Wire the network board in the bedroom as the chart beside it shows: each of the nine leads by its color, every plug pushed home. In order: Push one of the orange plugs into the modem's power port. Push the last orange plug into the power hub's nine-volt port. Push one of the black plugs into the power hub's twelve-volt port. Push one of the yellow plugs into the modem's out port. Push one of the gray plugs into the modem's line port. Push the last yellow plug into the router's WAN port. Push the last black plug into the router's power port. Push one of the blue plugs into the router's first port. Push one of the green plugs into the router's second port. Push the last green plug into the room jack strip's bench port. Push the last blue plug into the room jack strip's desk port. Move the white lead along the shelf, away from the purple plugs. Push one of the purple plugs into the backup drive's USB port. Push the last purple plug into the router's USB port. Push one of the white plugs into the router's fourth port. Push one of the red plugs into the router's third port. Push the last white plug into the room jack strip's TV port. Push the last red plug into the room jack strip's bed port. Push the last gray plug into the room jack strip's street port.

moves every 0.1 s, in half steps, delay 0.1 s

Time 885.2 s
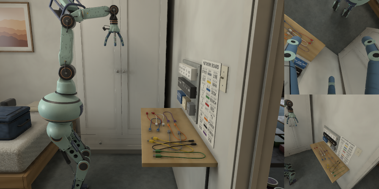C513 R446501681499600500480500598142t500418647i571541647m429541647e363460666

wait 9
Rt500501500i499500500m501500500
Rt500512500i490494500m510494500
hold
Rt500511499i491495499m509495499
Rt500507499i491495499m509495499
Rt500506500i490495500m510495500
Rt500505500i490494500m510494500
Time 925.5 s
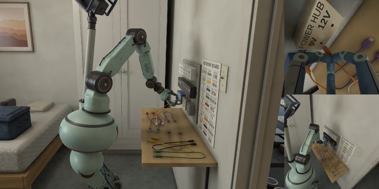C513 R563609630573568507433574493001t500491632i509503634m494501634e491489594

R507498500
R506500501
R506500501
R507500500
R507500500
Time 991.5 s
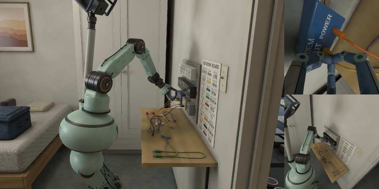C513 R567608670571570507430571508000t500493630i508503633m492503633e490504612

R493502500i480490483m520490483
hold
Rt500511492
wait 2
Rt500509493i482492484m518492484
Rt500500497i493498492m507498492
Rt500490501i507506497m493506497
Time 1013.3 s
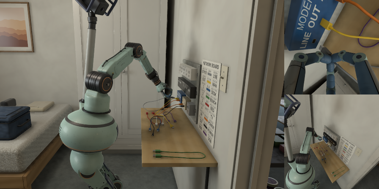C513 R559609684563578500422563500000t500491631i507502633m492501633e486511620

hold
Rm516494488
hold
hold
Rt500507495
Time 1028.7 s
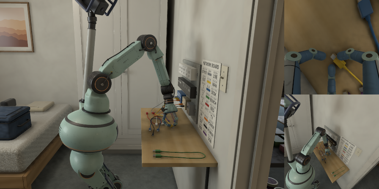C513 R552634582514592464466539586028t500478633i519511633m481511632e507499584

R497508507
R494502516
R491500523
R491500523
R493500522
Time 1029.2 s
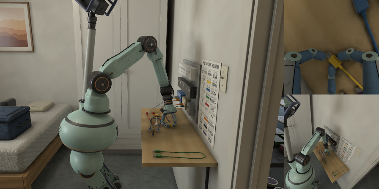C513 R551635585515592464466539586028t500478633i519511633m481511632e508500586

R492500520
hold
R498500504
hold
hold
R499502503t500506500i496498500m504498500
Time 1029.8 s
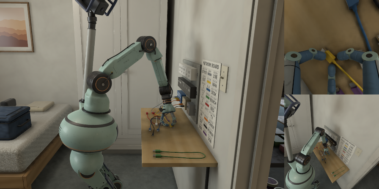C513 R550635589515592464466539586028t500478633i519511633m481511632e507500588

hold
R499502503i496498500m504498500
R498502504t500498500i495497500m504497500
R498502504m504497500
R498502504i495497500m504497500
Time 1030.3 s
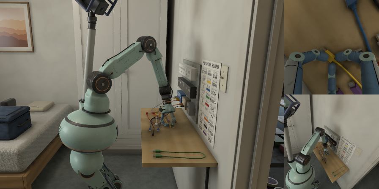C513 R550636589515592464466539586018t500483632i515508633m485509632e507501589

R499502503i495497500m504498500
Ri495497500m504498500
Rt500501500i499500499m501500499
R500500500t500506497i493497494m507496494
R500496500t500512494i486493488m514492489
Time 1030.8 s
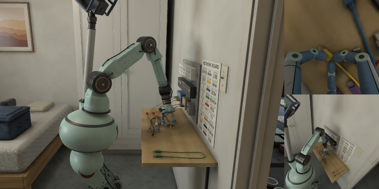C513 R549636590515592464466539586013t500480633i510505634m489506633e507501589

R500490500t500514492i483490485m517490485
R500478500m516492487
R500466500t500507498i484494488m516494488
R500458500
R500458500t500507497i483493487m517494487
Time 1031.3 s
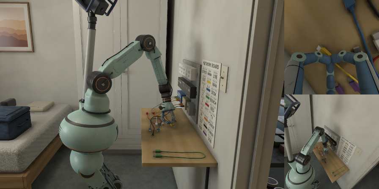C513 R549631590515592464466539586001t500490628i507501631m492501631e505498588

R500468500t500508496m518493486
R500480500i482492486
R500490500
hold
Rt500509494i481492484m519492484
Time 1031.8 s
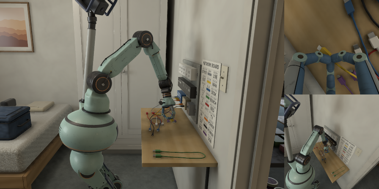C513 R549624590515592464466539586001t500491630i507502633m492502632e501493586

hold
hold
R481482500497492502500i481491483
R461460502494484502500t500510494
R445430508488472501500
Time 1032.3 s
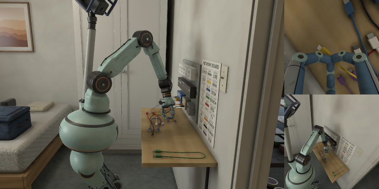C513 R548623590515592463464540585000t500491630i507502633m492501633e500492586

R442410517484462501500
R462408544483452499500i480491483m520492483
R485414572483446497500
R504434596488448496500m520491483
R512450609493452497500t500510493
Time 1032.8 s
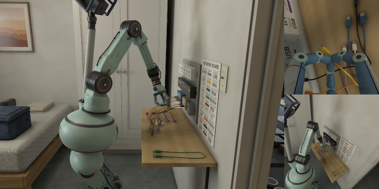C513 R538601599531586460437550560000t500491630i507502633m492502633e482478585

R517460616497456495500
R517466613497458495500
R519468615498458497500
R521468615499458496500
R526468615498458494500
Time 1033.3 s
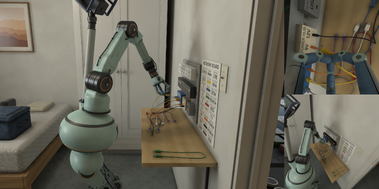C513 R542589630548583473420554527000t500491631i507502634m492502634e477479592

R534470609500460493500
R546472602499462491500
R553476587499466491500
R554484556501478494500
R548492526502490496500
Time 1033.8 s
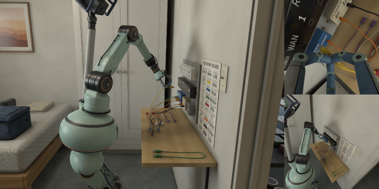C513 R553581659559580490419559496000t500491631i507502634m492501634e479485601

R528498506
R512500499t500509494i481491484m519492484
Rt500507496i484493488m516494488
R500500500502500499500i484493487
R500500500
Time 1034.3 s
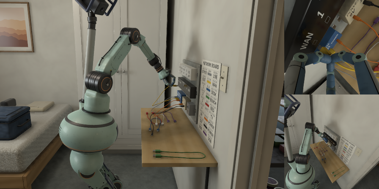C513 R559580662561579494421560493000t500491631i507502634m492501634e481487602

hold
hold
hold
R504500499497500499500
R510498501
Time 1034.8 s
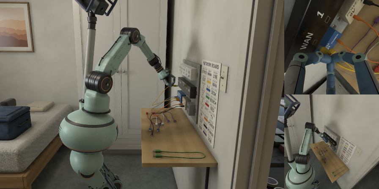C513 R559581662561579494421561494000t500491631i507502634m492501634e481487602

R514498500498498497500
R514498500498498497500
R510500501
R506500501
R506500501
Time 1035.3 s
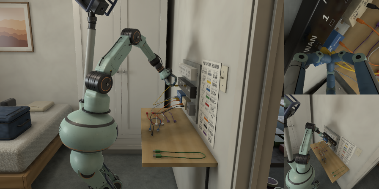C513 R563580662562578493422562491000t500491631i507502634m492501634e482489603

R507498500
R507500500
R506500498
hold
hold
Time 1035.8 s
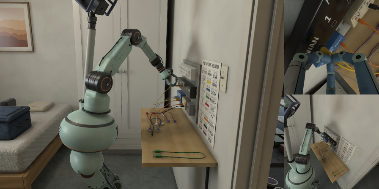C513 R564580662562578493422562491000t500491631i507502634m492502634e483489603

hold
hold
R504500499
R507500500
R512500499t500508495i483492486m517493486
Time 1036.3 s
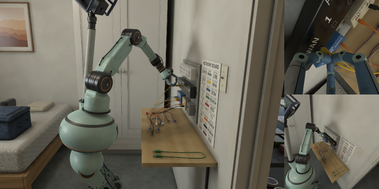C513 R564580662562578493422562491000t500491631i507502634m492502634e483489603

R513500498t500509494i481491484m519492484
R516500499t500510492i480490482m520491482
R517500501t500511492i479489481m521490481
R519500500
R522500500
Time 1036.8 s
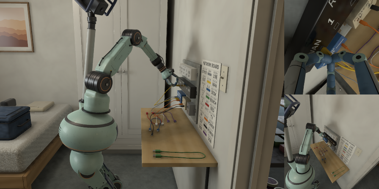C513 R566580662562578493422562491000t500492631i507503634m492503634e484490603

hold
hold
hold
hold
R504502499
R496504498
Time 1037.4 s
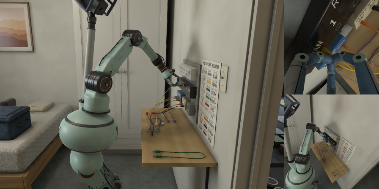C513 R567580662562578493422562491000t500493631i507503634m492503634e485491603

R492504498m522489481
R490504499
R492502498i479489480
Rt500512491i478490480
hold
